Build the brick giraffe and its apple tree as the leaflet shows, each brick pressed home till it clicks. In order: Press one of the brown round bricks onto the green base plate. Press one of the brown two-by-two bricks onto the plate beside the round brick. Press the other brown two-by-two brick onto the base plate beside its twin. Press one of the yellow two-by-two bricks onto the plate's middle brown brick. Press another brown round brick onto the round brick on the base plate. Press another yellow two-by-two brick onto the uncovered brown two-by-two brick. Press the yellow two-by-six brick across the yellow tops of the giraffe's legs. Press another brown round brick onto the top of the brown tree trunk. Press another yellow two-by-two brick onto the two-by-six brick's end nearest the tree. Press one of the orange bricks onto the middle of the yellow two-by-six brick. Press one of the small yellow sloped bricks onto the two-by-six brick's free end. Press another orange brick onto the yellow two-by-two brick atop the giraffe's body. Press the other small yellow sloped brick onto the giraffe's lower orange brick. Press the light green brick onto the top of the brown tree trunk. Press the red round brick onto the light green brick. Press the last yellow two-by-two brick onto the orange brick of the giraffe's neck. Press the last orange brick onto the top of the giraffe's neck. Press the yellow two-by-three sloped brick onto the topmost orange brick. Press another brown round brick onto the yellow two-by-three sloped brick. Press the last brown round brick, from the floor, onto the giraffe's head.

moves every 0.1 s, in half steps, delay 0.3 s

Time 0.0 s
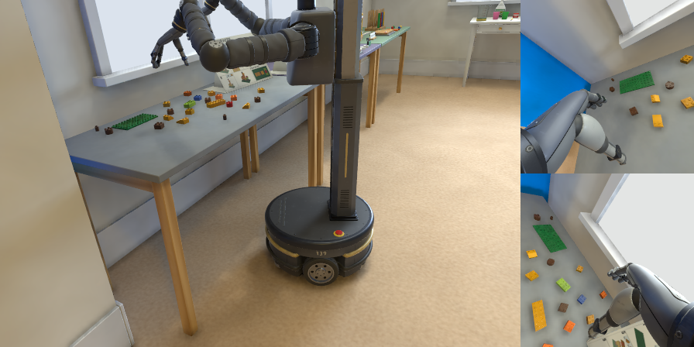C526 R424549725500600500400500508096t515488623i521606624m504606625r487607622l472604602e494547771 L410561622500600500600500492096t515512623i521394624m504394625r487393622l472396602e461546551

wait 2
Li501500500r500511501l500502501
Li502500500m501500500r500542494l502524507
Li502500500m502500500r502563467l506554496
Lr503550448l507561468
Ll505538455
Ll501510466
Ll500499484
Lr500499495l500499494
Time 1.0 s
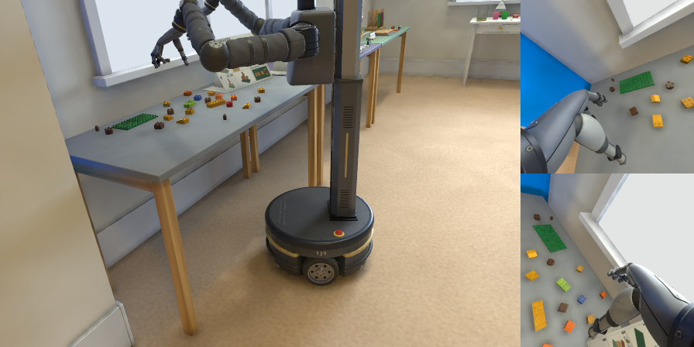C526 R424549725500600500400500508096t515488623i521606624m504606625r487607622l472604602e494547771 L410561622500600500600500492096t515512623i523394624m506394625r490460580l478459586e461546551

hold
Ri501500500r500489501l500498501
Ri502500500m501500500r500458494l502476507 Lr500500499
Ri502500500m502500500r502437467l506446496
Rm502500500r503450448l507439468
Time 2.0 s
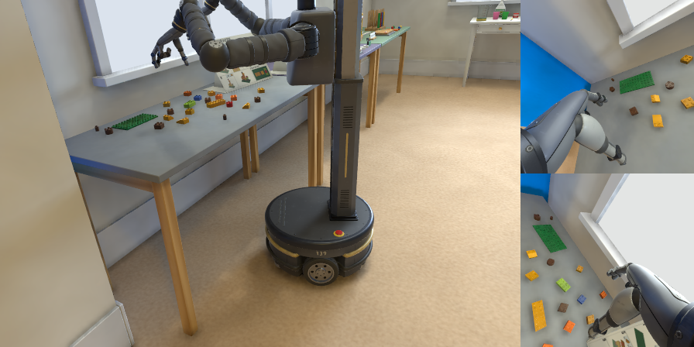C526 R424549725500600500400500508096t515488623i523606624m506606625r490539572l479537570e494547771 L410561621500600500600500492096t515512623i523394624m506394625r490460566l479461560e461546551

R501502496497500499500r500500498l501500498
R501506489493502498500r500500499l500501499
R500508483487502498500e506500504
R503510478482502496500e506500504
R505514473477506493500e508500506
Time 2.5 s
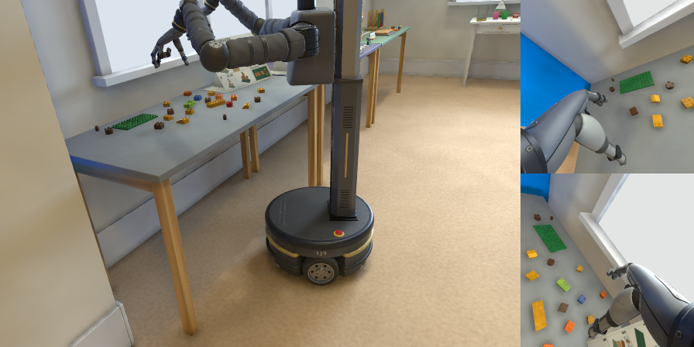C526 R424549724501600497400501509096t515488623i523606624m506606625r490540567l479538560e494547771 L410561621500600500600500492096t515512623i523394624m506394625r490460566l479461560e461546551

R507516464470508493500e508506506
R506516458465508491500e514504510
R511518454459510487500e511504507
R512516449454514482500e511504507
R515514446450518477500e513506508
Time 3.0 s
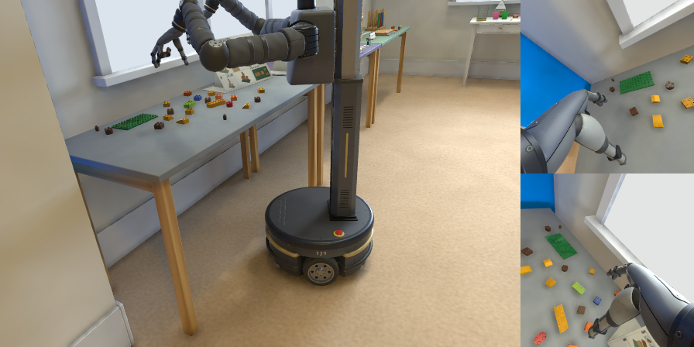C526 R426553716505597477401508512096t515488623i523606624m506606625r490540566l479539560e496548772 L410561622500600500600500492096t515512623i523394624m506394625r490460566l479461560e461546551

R517508445446520472500e513504508
R521504444442524467500e516504509
R519498445438528460500e518506511
R516490448433532453500e521504512
R514484455430536444500e524504513
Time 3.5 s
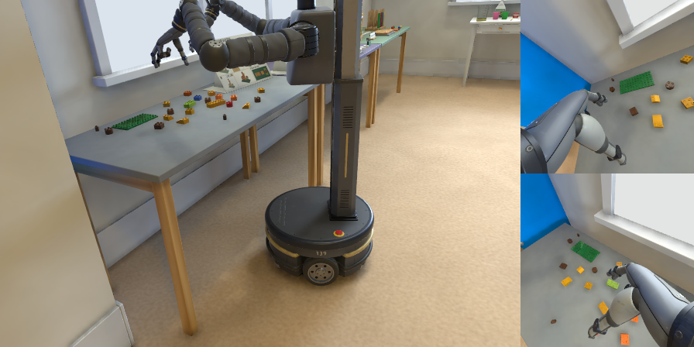C526 R430555700516574434408536518096t515488623i523606624m506606625r490540566l479539560e500549775 L410561621500600500600500492096t515512623i523394624m506394625r490460566l479461560e461546551

R508480463429540436500e520506510
R499476473428542427500e520506510
R489472481424544422500e523504511
R479464488421546417500e523502511
R466454493415544415500e515502507
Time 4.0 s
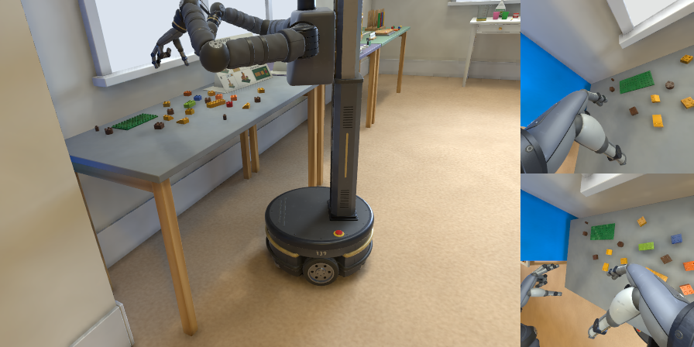C526 R433549686508511401445584504096t515488623i523606624m506606625r490540566l479539560e506550778 L410561622500600500600500492096t515512623i523394624m506394625r490460566l479461560e461546551

R454446495416542421500e505504502
R447444495421538436500e492504496
R447446495429534446500e482498491
R446452497433532453500e480496492
R448464503437534454500
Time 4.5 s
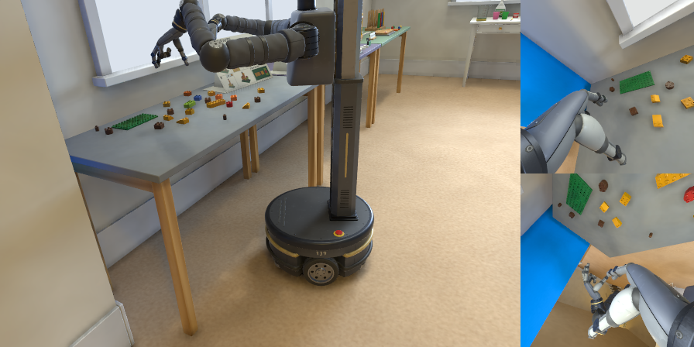C526 R422535684453452426504583444096t515488623i523606624m506606625r490540566l479539560e508551779 L410561622500600500600500492096t515512623i523394624m506394625r490460566l479461560e461546551

R450484509442534450500
R453500512444534448500
R457518517447534446500
R464534519451534445500
R471540525453536444500
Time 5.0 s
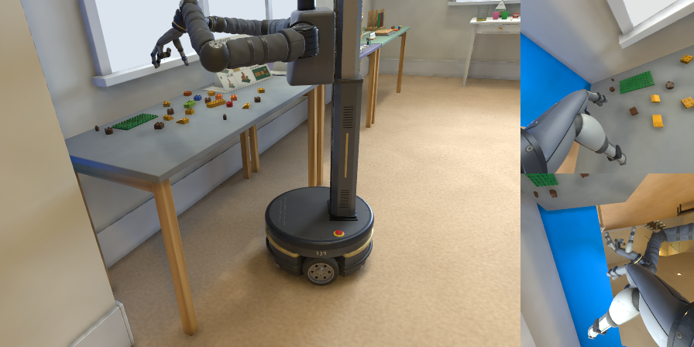C526 R406526687413455478508532406096t515488623i523606624m506606625r490540566l479539560e501549775 L410561622500600500600500492096t515512623i523394624m506394625r490460566l479461560e461546551

R478536535454538446500
R485520548453542449500
R492496558447544451500
R501476565444544454500
R512466566443542458500
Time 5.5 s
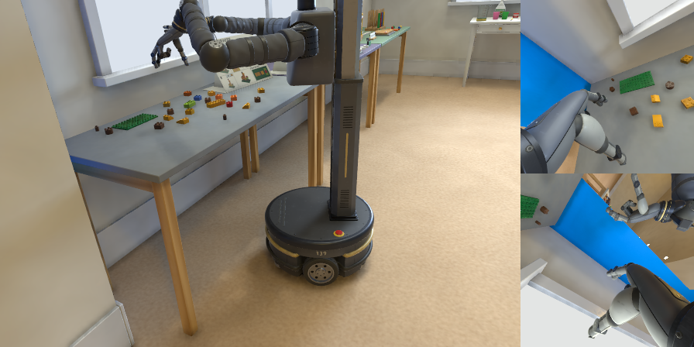C526 R397537696402505521479489403096t515488623i523606624m506606625r490540566l479539560e496545772 L410561621500600500600500492096t515512623i523394624m506394625r490460566l479461560e461546551

R523468560444540460500
R530482555444538460500
R535500547446536460500
R539516539448538459500
R541528532451538458500
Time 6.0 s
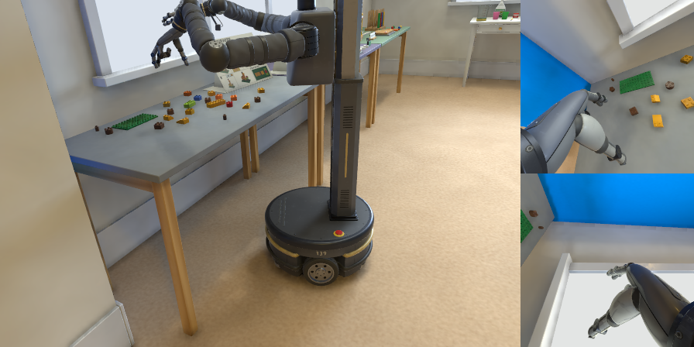C526 R401533713428559537435462434096t515488623i523606624m506606625r490540566l479539560e497538772 L410561622500600500600500492096t515512623i523394624m506394625r490460566l479461560e461546551

R541536528456536458500e508492504
R542538524461534461500e511496507
R538536519469530464500e505496502
R534530514474526469500
R529524511480524473500
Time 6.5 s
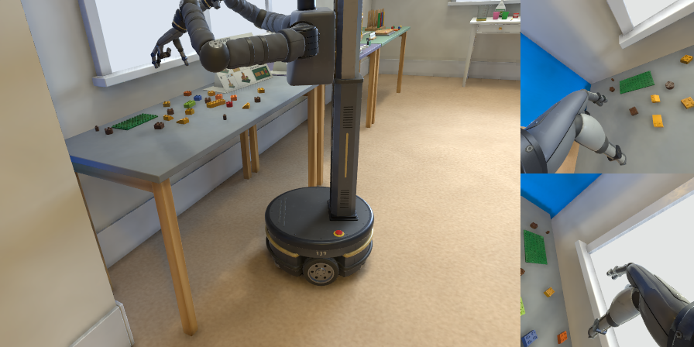C526 R415542723473595517405476483096t515488623i523606624m506606625r490540566l479539560e499537774 L410561621500600500600500492096t515512623i523394624m506394625r490460566l479461560e461546551

R525518510485520480500
R519514506488514485500
R514510504492510488500
R509504501
R502500499499502498500
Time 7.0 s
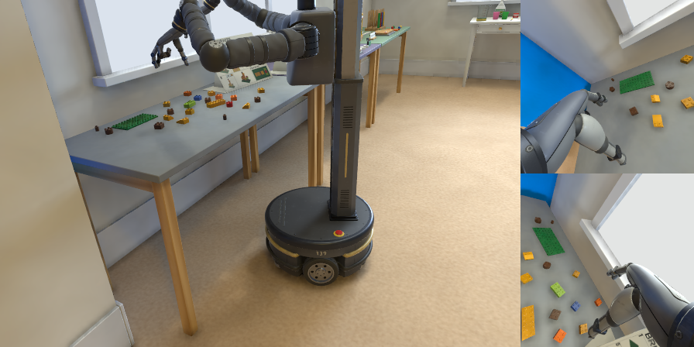C526 R423548725496600502400496505096t515488623i523606624m506606625r490540566l479539560e500537774 L410561621500600500600500492096t515512623i523394624m506394625r490460566l479461560e461546551

R500500500
hold
hold
B504500500
B516500500
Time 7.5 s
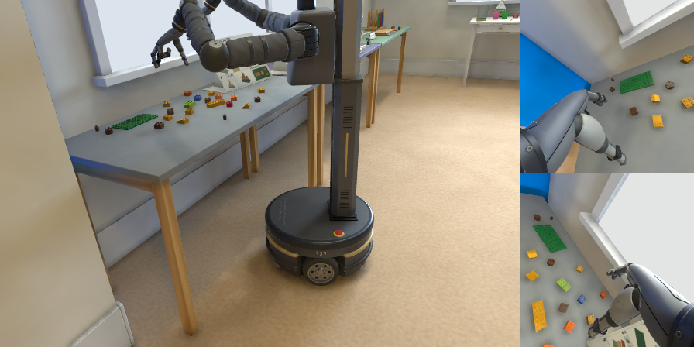C526 R424549725500600500400500509096t515488623i523606624m506606625r490540566l479539560e500537774 L410561621500600500600500492096t515512623i523394624m506394625r490460566l479461560e461546551

B531500501
B544500501
B552500501
B554500501
B548500502
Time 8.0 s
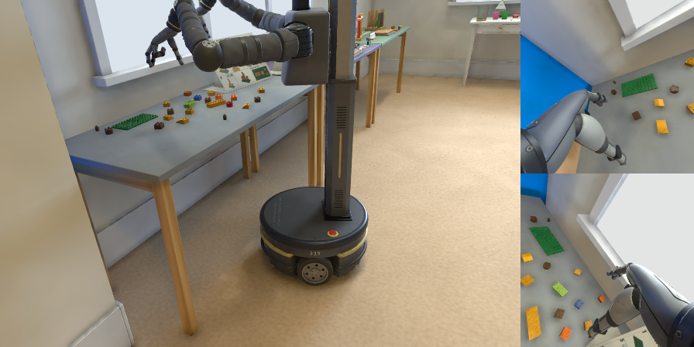C526 R413548726499600500400499508096t515488623i523606624m506606625r490540566l479539560e488537775 L398560622500600500600500492096t515512623i523394624m506394625r490460566l479461560e449546551

B536500501
B521500501
hold
hold
hold
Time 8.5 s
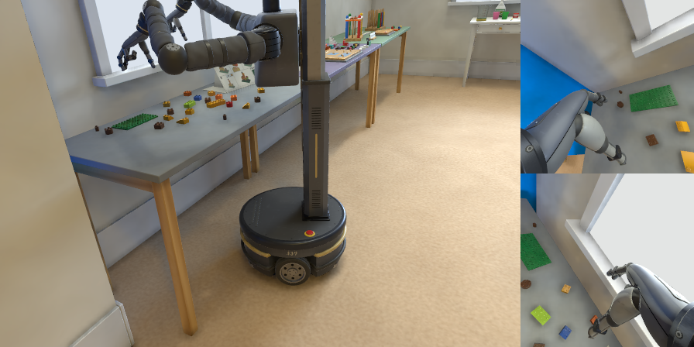C526 R389549727501600500400501508096t515488623i523606624m506606625r490540566l479539560e465537777 L374561624501600500600499492096t515512623i523394624m506394625r490460566l479461560e427546553

hold
hold
hold
hold
hold
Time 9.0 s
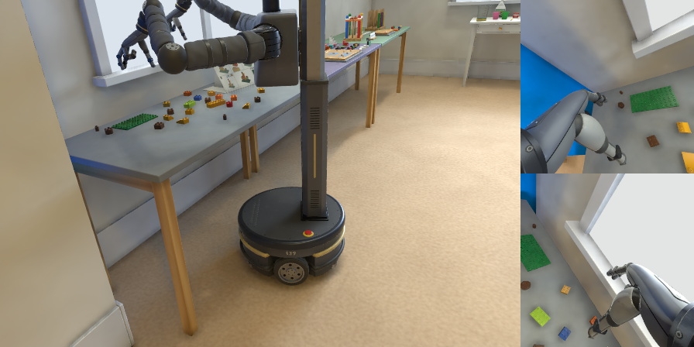C526 R390549727500600500400500508096t515488623i523606624m506606625r490540566l479539560e465537777 L375561623500600500600500492096t515512623i523394624m506394625r490460566l479461560e428546553

hold
hold
L503514514t500493501i501511501m500508500
L507528532500502500500t500488501i501515501m500512500
L509546552500504500500t500488501i500513500m500512500
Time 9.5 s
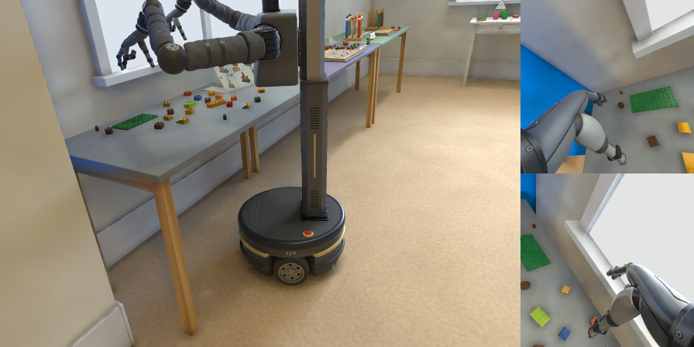C526 R390549727500600500400500508096t515488623i523606624m506606625r490540566l479539560e465537777 L376561623500600500600500492096t515512623i523394624m506394625r490460566l479461560e427546553

L511560568500506500500t500488500i500511500m500512500
L513572580500508500500t500488500i500512500m500512500
L515578586500508500500t500487500i500511500m500512500
L516580588500510500500t500489500i500505500m500510500
L516578590500510500500t500496500i500503500m500505500e486534558
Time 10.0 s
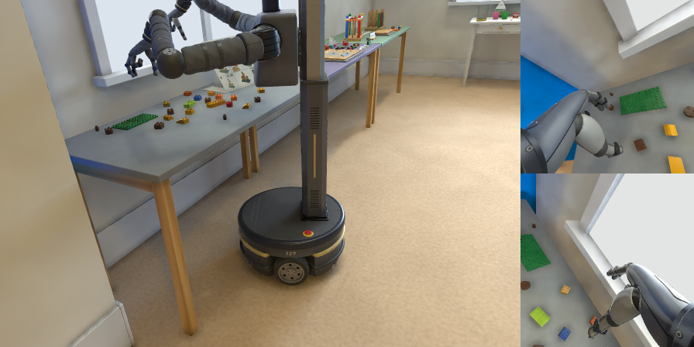C526 R390549727500600500400500508096t515488623i523606624m506606625r490540566l479539560e465537777 L378574638500600500599500488065t515494624i524416625m506412625r490460566l479461560e423553562

L516578590501510502500t500497500m500503500e488532563
L516578588501510502500t500498500i500503500m500502500l500500499e493536564
L516578583502508499500t500490499i499506500m500506499r500500498l500500498e497540565
L514572578502506499500t500497500i500502500m500502500r500500499l500500499e500536561
L513566561501506502500t500502500i500498500m501499500r500500501
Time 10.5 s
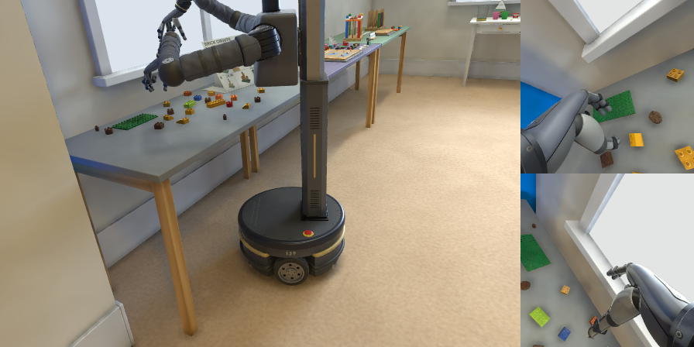C526 R390549727500600500400500508096t515488623i523606624m506606625r490540566l479539560e465537777 L382596663500600499598500479047t515484624i524423625m506422625r490460566l479461560e420563579

L509558544501506502500r500500501l500500501
L504546524m500498500
L503534508
L500518500
hold
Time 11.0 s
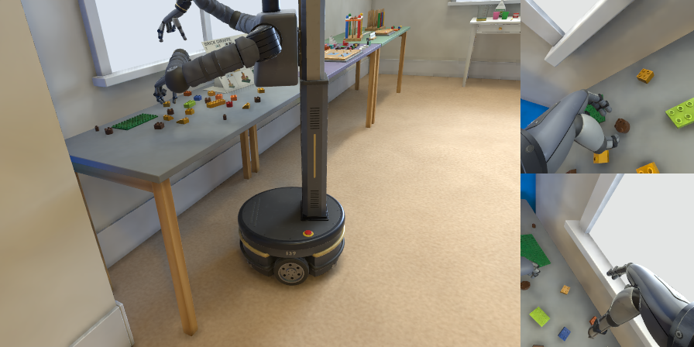C526 R390549727500600500400500508096t515488623i523606624m506606625r490540566l479539560e465537777 L385614678500600500597500474046t515484624i524423625m506423625r490460566l478461560e421571591

hold
hold
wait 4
R511518496500490500500t500508501i500489501m500492500 L500514500t500494500i500505500m500505500
R523538494500478500500t500512501i500485501m500488500 L500528500
R533558493500464500500t500512501i501487500m500488500 L503530501i500505500m500505500
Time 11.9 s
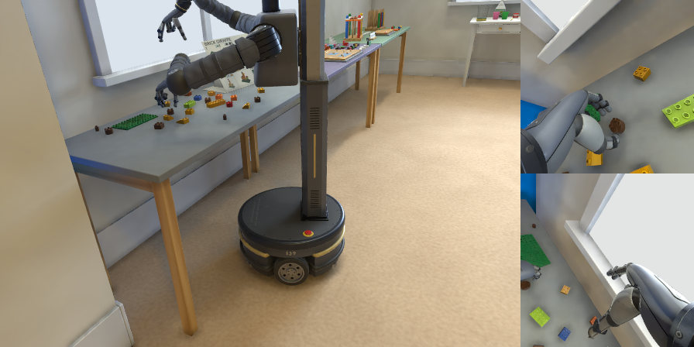C526 R390549727500600500400500507096t515488623i523605624m506606625r490540566l479539560e465537777 L385616678500600500597500474046t515484624i524423625m506423625r490460566l478461560e421573591

R542574492500450500500t500512500i501489500m500488500 L503524501t500496500i500505500m500505500
R547580490500440500500t500513500i500488500m500488500 Lt500496500i500505500m500505500
R547578488498436501500t500512500i500489500m500488500 L500504500i500505500m500505500
R544576487497434499500t500510500i500495500m500490500 Lt500496500i500505500m500505500
R543574489499432498500t500504500i500497500m500495500 Lt500501500i500505500m500505500
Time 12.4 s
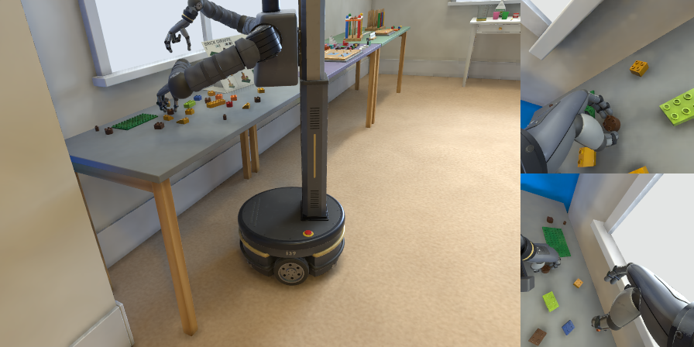C526 R399565725500600501405500470065t515506624i524584625m506588625r490540566l479539560e478545783 L385622678500600500597500474030t515476624i524431625m506431625r490460566l478461560e422576591

R541572490500432500500t500503500m500497500 Lt500494499i500503499m500502499
R539572491500434500500t500502500i500497500m500498500l500500499 Lt502481495i499508498m500507497r500500497l501499498
R541572490500434500500t500510499i499494500m500494499r500500497l500500498 Lt503468489i498512496m500511495
R541574490500432500500t500503500i500498500m500498500r500500499l500500499e502514499 L499498498t503468488i498514495m500514494r500500497l501499497
R543578489500434500500t500498500i500502500m500501500r500500501l500500501e495514498 L497480497500498500500t503468488i497517494m499516493r500500497
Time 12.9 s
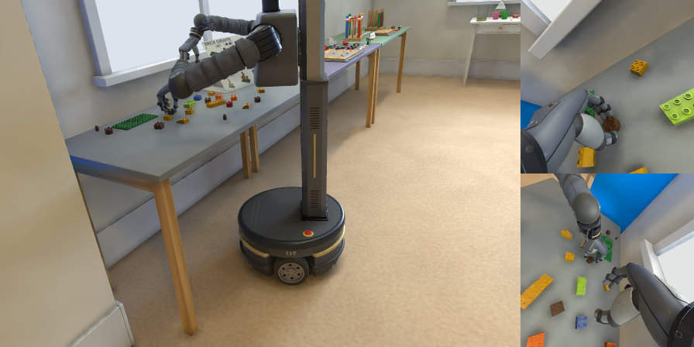C526 R412588722500600500445500416046t515516624i524576625m506577625r490540566l479539559e488551786 L385622678500600500597500474025t515474624i524435626m506434625r490460564l479461558e422576591

R543578489500438500500l500500501 L490464491502494499500l500500498
R539574491500448500500r500500501 L468460469505482496500r500500497l500500498e492478482
R529564492500458500500 L442466444509470495500r500500497l500500498
R518552496500472500500 L424482427513460495500
R509536497500484500500 L416496417516452497500r500499497l500499498
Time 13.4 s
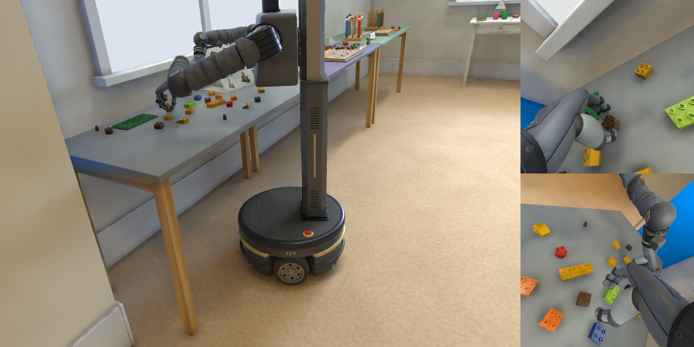C526 R422606719500600500494500400046t515516624i524577625m506577625r490540566l479539560e487556786 L382616675501600502598499480023t515473624i523435625m505435625r490460561l479460555e421573589

R504518499 L412500412518448496500
R500506500500498500500 L413500414518448498500e505498471
L419502418515452501500r499499499l500499498
L424500422513458502500
L435504436511466502500
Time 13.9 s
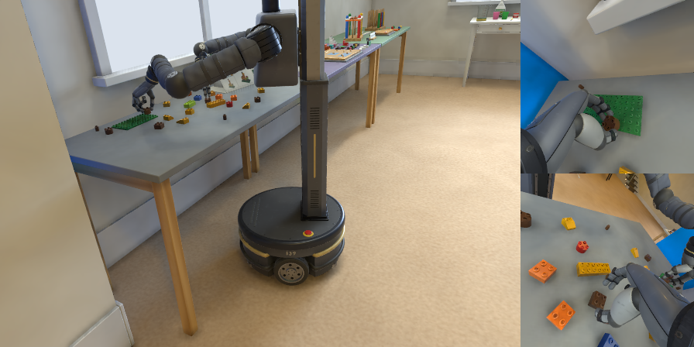C526 R425615719500600500509500400046t515516624i524577625m506577625r490540566l479539560e485559785 L360613654501598518597495524023t515473624i523435625m505435625r491459557l479459553e422573580

L449508450508476504500r500499499
L470516468503486503500
L487518486
L496512495500498500500
hold
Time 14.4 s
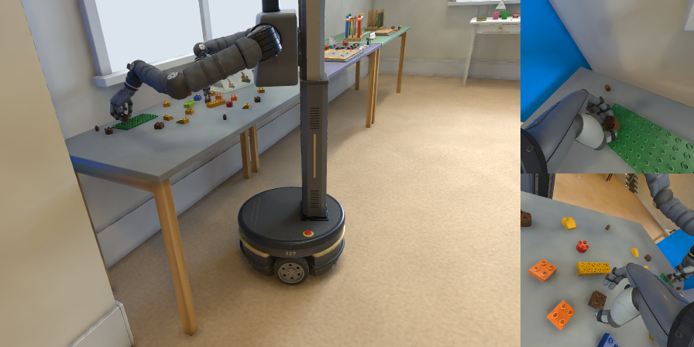C526 R425615719500600500509500400046t515516624i524577625m506577625r490540566l479539560e485559785 L344615638493596526587493549023t515473624i523435625m505435625r490458556l478458551e423573578

hold
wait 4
L501500502
hold
hold
Lt502469488m500515494
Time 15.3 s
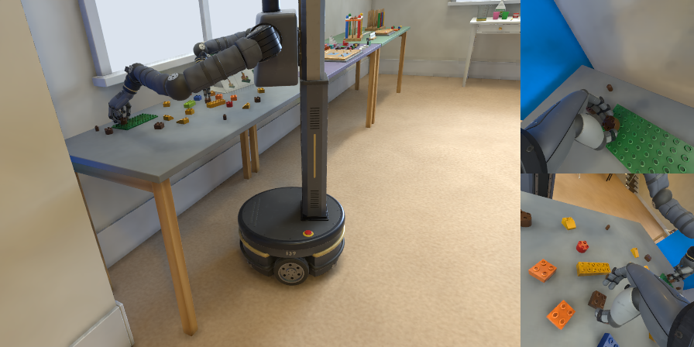C526 R425615719500600500509500400046t515516624i524577625m506577625r490540566l479539560e485559785 L343617638493596526586493550023t515473624i523435625m505435625r490457556l478458551e423574578

L500500500
hold
L501506502501496502500
L501510504501490502500
L501510504
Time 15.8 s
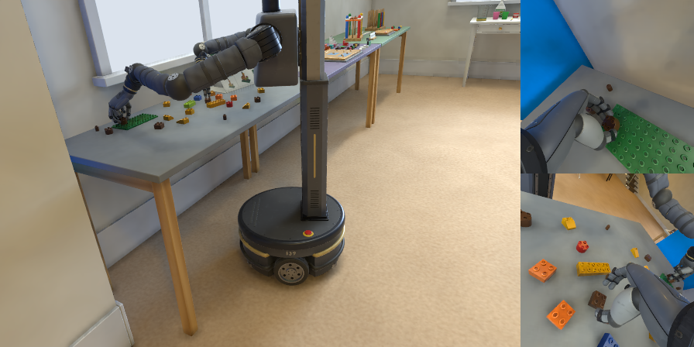C526 R425615719500600500509500400046t515516624i524577625m506577625r490540566l479539560e485559785 L343617638493596526586493550023t515473624i523435625m505434625r490457556l478458551e423574578

L501508502
L498504501
L495502504
L496500506
L501500508497500499500
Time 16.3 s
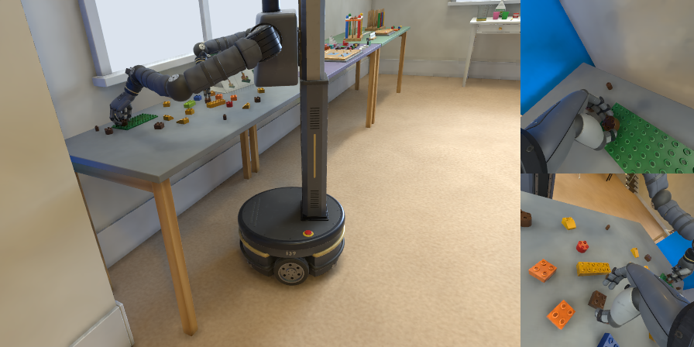C526 R425615719500600500509500400046t515516624i524577625m506577625r490540566l479539560e485559785 L343619639491596525584494554023t515473624i523435625m505434625r490457556l478458551e423575579

L501500510483500495500
L498506513470500492500
L496520514467500490500
L499530509470500492500
L501528502481500494500
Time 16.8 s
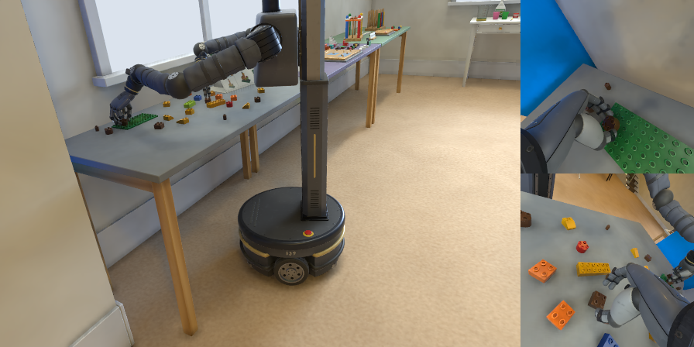C526 R425615719500600500509500400046t515516624i524577625m506577625r490540566l479539560e485559785 L343620640494599514584497554023t514473624i523435625m505434625r490457556l478458551e421573587

hold
L501526497499500496500
hold
R496504499t500505500i500496500m500496500 L501524497t503476492i499512496m500512496e500502500
R492518501500496500500t500506500i500495500m500495500 L500512500500500500500t501492498i500504499m500504499e499498496
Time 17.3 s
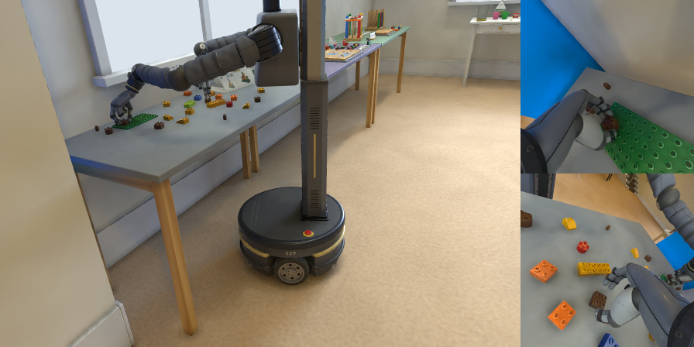C526 R425615719500600500509500400046t515516624i524577625m506577625r490540566l479539560e485559785 L342621641497600500584502554023t514473624i523435625m505434625r490457556l478458551e420570596

R488534502500490500500i500495500m500495500 L500500500t500501500i500499500m500499500
R491534503t500504500i500495500m500495500 L498498501503500501500t500502500i499498500m500498500
R496524501t500504500i500495500m500495500 L498496501t500503500i499497500m500497500
R502512499t500504500i500495500m500495500 L502478499t500503500i500496500m500496500
Rt500504500i500495500m500495500 L508458497500502500500t501509500i500491500m501491500r500500503l500502504
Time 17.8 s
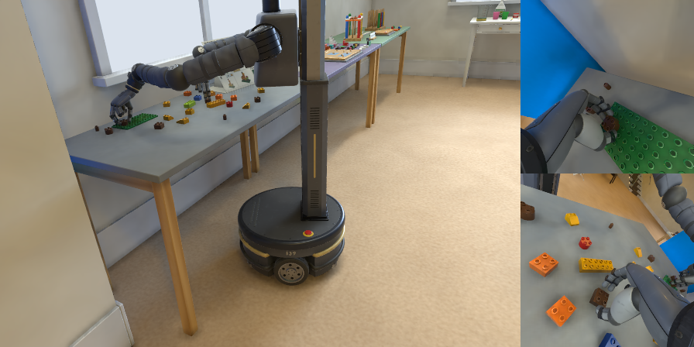C526 R423621719500600500513500401034t515522624i524571625m506571625r490540566l479539560e483561783 L342620641497600500584502554027t514475624i523433625m505432625r490457556l478458551e420569595

Rt500501500i500499500m500499500 L532454489499516498500t501508500r500501504l500501503
Rt501513497i499494498m500495498r500500498l500500499 L565460480499532498500t501505500i500495500r500502507l501502506
Rt502525492i498489496m500489495r500500497l501500497 L593476468499548498500r500501504l500500503e522506374
Rt503532488i498484495m500485494r500500497 L608492463499560498500r500500504l500500503e535504363
Rr500500497l501501497 L612500463499564496500r500500502l500500502
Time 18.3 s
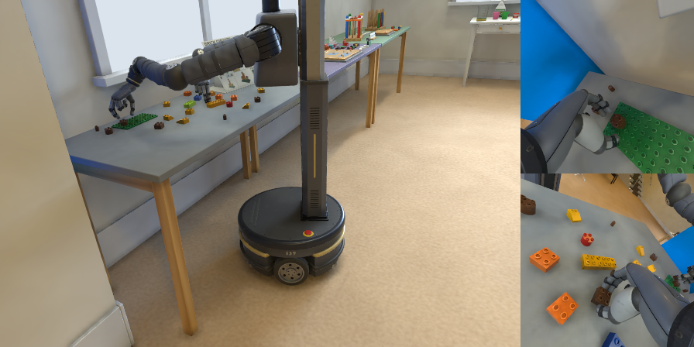C526 R423622719500600500513500401028t515524625i524567626m506567625r490540566l478539559e483562783 L349611639497600500590502544045t515484624i523424625m506423625r490459560l478460555e420568584

R500496500t503531489i498483495m499484494r500500497 L609502466499562496500r500500502
R497480499r500500497l500500498 L594508472499550496500r500500502
R493462492500502500500r500500497l500500498 L575514478501536497500l501500501
R474458469499508503500 L548522486501524497500r500501501
R454462442495512504500t504531488r500501497l500501498 L523526492499514498500
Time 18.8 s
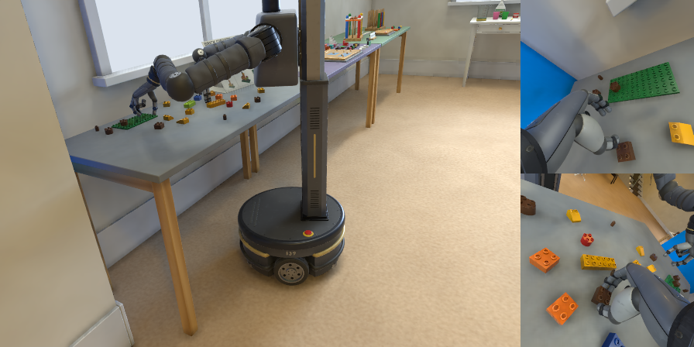C526 R423619719500600500513500401026t515526624i523567625m506567625r490540561l479539555e483561783 L379611630499600500599501489046t515484624i523423625m506423625r490459565l478460558e432569553

R436478420495518504500e438508473 L506520498l500501501
R427494411494520506500
R422500409493522509500t503531488r499501499l500501498
R422500409493524509500
R419500412493526509500
